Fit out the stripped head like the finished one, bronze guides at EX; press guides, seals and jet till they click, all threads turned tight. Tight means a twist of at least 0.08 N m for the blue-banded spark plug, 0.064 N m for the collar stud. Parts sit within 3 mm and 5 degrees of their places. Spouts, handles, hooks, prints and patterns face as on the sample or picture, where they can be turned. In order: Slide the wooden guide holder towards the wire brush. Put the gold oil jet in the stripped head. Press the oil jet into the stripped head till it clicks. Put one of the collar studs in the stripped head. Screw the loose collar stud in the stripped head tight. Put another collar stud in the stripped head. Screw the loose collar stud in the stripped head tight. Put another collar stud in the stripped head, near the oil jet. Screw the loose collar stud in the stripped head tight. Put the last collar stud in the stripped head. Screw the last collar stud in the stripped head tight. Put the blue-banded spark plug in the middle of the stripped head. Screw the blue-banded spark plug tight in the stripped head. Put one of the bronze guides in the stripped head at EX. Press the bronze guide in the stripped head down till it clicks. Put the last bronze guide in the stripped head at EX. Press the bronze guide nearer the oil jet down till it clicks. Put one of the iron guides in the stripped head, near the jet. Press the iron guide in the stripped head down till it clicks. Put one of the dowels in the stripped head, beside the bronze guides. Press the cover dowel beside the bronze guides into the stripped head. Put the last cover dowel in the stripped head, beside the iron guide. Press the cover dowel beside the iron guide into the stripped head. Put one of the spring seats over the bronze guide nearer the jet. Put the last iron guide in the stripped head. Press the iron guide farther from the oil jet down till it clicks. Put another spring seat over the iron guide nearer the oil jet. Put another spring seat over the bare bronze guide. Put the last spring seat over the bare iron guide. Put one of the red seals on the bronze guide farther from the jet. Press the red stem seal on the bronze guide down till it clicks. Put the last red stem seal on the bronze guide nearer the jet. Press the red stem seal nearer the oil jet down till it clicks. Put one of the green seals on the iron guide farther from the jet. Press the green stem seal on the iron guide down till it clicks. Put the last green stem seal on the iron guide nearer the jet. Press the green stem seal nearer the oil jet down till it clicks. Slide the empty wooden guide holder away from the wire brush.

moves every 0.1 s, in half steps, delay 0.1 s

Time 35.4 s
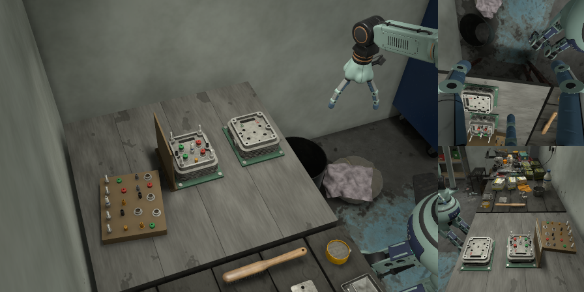C546 R611755549500600501497501400142t500418647i571541647m429541647e660677479

hold
R500494500
R500480500e502482501
R500464500e502464501
R498458499e501456503
R498466499e499458502
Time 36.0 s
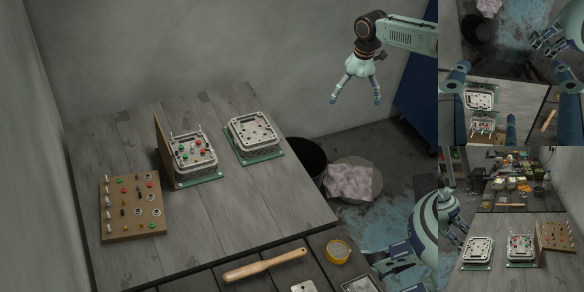C546 R611749549500600501497501400142t500418647i571541647m429541647e660673479

R500478500e499472502
R502492501
hold
hold
hold
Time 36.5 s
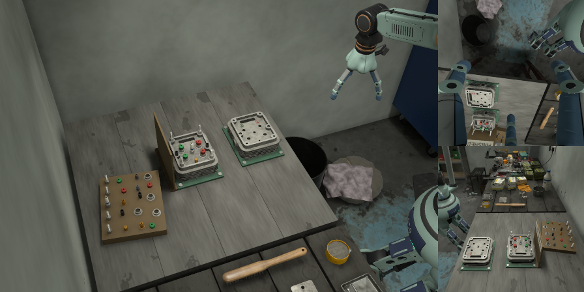C546 R611746549500600501497501400142t500418647i571541647m429541647e660667479

hold
B500499501
B502495507
B505489516
B508482526
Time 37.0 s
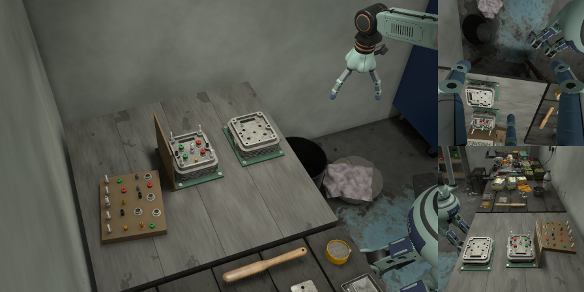C546 R609745549500600501499501400142t500418647i571541647m429541647e660667480

B511476534
B513473540
B514470545
B515468548
B516466550
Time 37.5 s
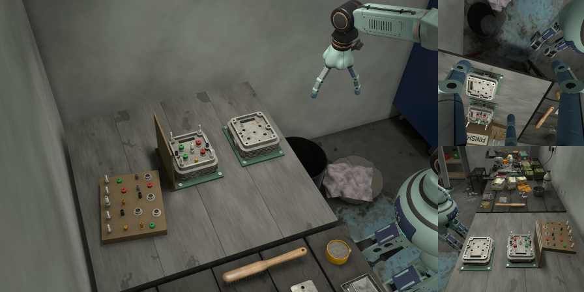C546 R591745553500600501513501401142t500418647i571541647m429541647e652667491

B516467548
B514470544
B513473540
B510478533
B508483525
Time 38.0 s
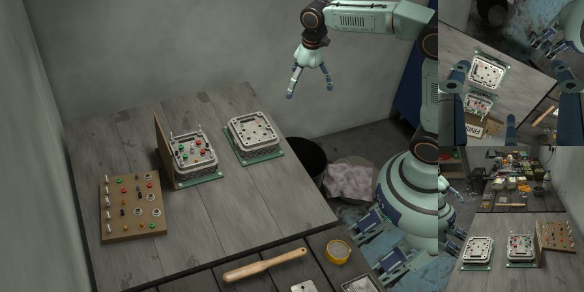C546 R570746554500600501530501405142t500418647i571541647m429541647e640667504

B505489516
B502495507
B502497501
B505494499
B509488500
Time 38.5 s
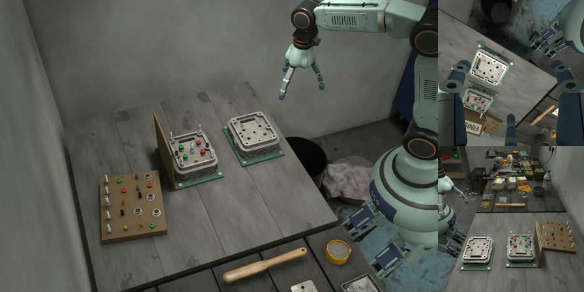C546 R565745554499600501534501406142t500418647i571541647m429541647e636667508

B514482500
B518476500
B520472500
B522470500
B524468500
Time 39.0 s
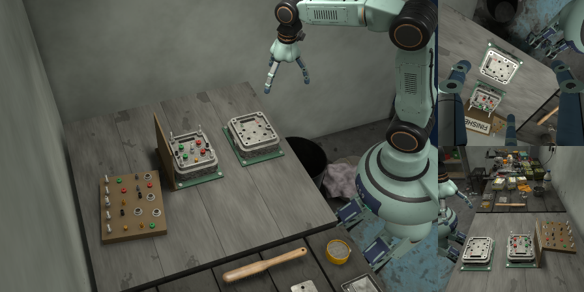C546 R552746563500600501534501406142t500418647i571541647m429541647e625667515

B526466500
B527465500
B527464500
B526465500
B524467500
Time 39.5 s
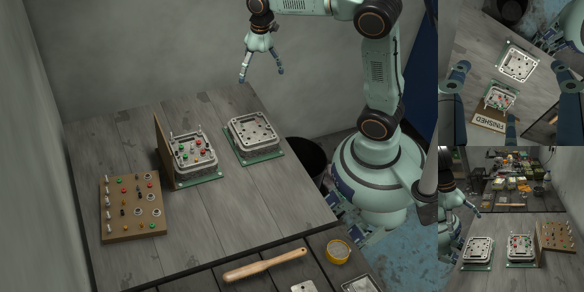C546 R531746576500600501534501406142t500418647i571541647m429541647e605667528

B522470500
B520473500
B518477500
B514482500
B510487500
